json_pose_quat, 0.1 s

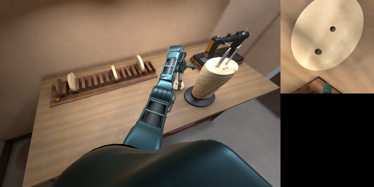R 392 -553 55, -1 0 -100, -6 100 0, 148, tips 0 -91 150, 78 45 150, -78 45 150. Base. Head -36 54. Camera 89 -43 623, 48 -35 -81, -59 -81 0
{"arm": {"position": [0.392, -0.553, 0.055], "rotation": [0.004, 0.032, -0.999, 0.000], "gripper": 0.148, "thumb": [0.000, -0.091, 0.150], "index": [0.078, 0.045, 0.150], "middle": [-0.078, 0.045, 0.150]}, "base": [0.000, 0.000, 0.000], "head": [-0.628, 0.941]}

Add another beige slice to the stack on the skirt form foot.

{"arm": {"position": [0.392, -0.553, 0.031], "rotation": [0.003, 0.032, -0.999, 0.001], "middle": [-0.079, 0.045, 0.150]}}
